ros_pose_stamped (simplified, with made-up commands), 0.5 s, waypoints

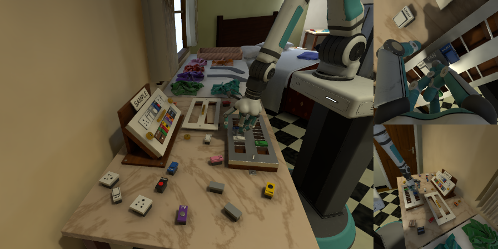R 458 36 853, 19 -6 -98, -92 33 -20, 35, tips 0 -59 147, -20 7 91, 8 3 142, -8 2 142, 14 4 117. Base. Camera 780 683 1294, -13 -85 -51, -98 17 -5
pose: {position: {x: 0.4580, y: 0.0364, z: 0.8534}, orientation: {x: -0.574, y: 0.813, z: -0.082, w: 0.062}}
gripper: {position: 0.0350}
thumb: {thumb_x: 0.0000, thumb_y: -0.0594, thumb_z: 0.1466}
index: {index_x: -0.0201, index_y: 0.0073, index_z: 0.0906}
middle: {middle_x: 0.0083, middle_y: 0.0034, middle_z: 0.1417}
ring: {ring_x: -0.0077, ring_y: 0.0023, ring_z: 0.1423}
little: {little_x: 0.0142, little_y: 0.0042, little_z: 0.1168}
base: {forward: 0.0000, left: 0.0000, turn_left: 0.000}

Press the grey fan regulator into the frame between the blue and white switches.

pose: {position: {x: 0.4562, y: 0.0340, z: 0.8400}, orientation: {x: -0.574, y: 0.813, z: -0.079, w: 0.055}}
gripper: {position: 0.0454}
thumb: {thumb_x: 0.0000, thumb_y: -0.0588, thumb_z: 0.1468}
index: {index_x: -0.0196, index_y: 0.0067, index_z: 0.0928}
middle: {middle_x: 0.0091, middle_y: 0.0128, middle_z: 0.1472}
ring: {ring_x: -0.0087, ring_y: 0.0142, ring_z: 0.1491}
little: {little_x: 0.0169, little_y: 0.0054, little_z: 0.1129}
base: {forward: 0.0002, left: -0.0001, turn_left: 0.000}
